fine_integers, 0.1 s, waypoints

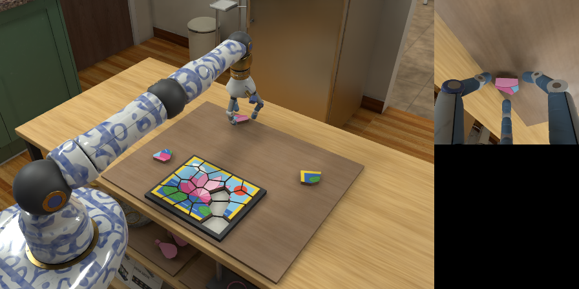R 722 -46 38, 6 -1 -100, -48 88 -4, 63, tips 0 -39 147, 34 20 147, -35 20 147. Base. Camera -230 -684 828, 62 48 -62, 60 -80 -2
72236,-4568,3753,-7633,29868,-335,6281,0,-3866,14652,3436,1951,14687,-3468,2001,14661,0,0,0

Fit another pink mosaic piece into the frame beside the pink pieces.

72083,-4586,2793,-7642,29916,-442,5098,0,-3252,14653,2813,1582,14688,-2983,1656,14662,-7,98,0
